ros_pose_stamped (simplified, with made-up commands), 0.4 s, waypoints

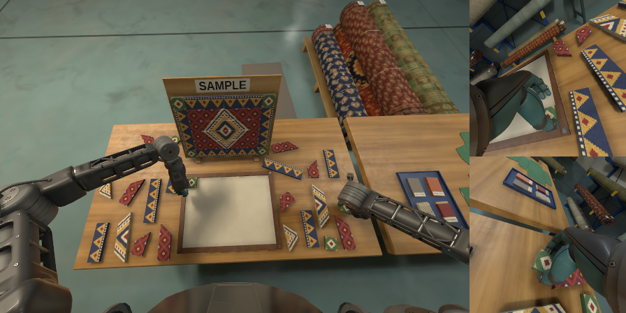R 257 -498 842, 0 0 -100, -39 -92 0, 45, tips 15 17 124, 23 76 125, 6 76 125, -10 40 60. L 361 233 861, 10 3 -99, 96 25 11, 56, tips 15 -11 124, 24 -82 125, 6 -82 125, -10 -40 65. Base. Head 0 69. Camera 216 0 1568, 36 0 -93, 0 -100 0
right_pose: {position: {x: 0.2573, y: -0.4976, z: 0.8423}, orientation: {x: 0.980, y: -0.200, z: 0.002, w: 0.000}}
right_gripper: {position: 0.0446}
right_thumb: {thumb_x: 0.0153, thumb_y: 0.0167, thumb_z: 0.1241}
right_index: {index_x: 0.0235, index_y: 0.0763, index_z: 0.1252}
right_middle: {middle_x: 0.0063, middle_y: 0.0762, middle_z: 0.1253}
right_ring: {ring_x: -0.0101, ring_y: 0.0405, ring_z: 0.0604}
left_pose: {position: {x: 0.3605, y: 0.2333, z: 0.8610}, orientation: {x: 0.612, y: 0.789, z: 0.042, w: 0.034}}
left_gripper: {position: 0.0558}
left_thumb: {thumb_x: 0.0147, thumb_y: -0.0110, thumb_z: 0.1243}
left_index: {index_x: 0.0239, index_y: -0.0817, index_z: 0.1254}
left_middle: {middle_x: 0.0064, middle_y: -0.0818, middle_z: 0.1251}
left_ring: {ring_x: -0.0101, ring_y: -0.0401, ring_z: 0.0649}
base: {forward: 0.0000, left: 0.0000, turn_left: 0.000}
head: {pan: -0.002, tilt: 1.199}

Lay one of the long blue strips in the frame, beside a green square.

right_pose: {position: {x: 0.2741, y: -0.4494, z: 0.8606}, orientation: {x: 0.999, y: 0.039, z: 0.001, w: -0.007}}
right_gripper: {position: 0.0298}
right_thumb: {thumb_x: 0.0162, thumb_y: 0.0313, thumb_z: 0.1215}
right_index: {index_x: 0.0228, index_y: 0.0686, index_z: 0.1242}
right_middle: {middle_x: 0.0065, middle_y: 0.0687, middle_z: 0.1230}
right_ring: {ring_x: -0.0101, ring_y: 0.0418, ring_z: 0.0564}
left_pose: {position: {x: 0.3435, y: 0.2731, z: 0.8616}, orientation: {x: 0.471, y: 0.881, z: 0.034, w: 0.022}}
left_gripper: {position: 0.0561}
left_thumb: {thumb_x: 0.0148, thumb_y: -0.0104, thumb_z: 0.1243}
left_index: {index_x: 0.0239, index_y: -0.0818, index_z: 0.1253}
left_middle: {middle_x: 0.0064, middle_y: -0.0820, middle_z: 0.1251}
left_ring: {ring_x: -0.0101, ring_y: -0.0401, ring_z: 0.0660}
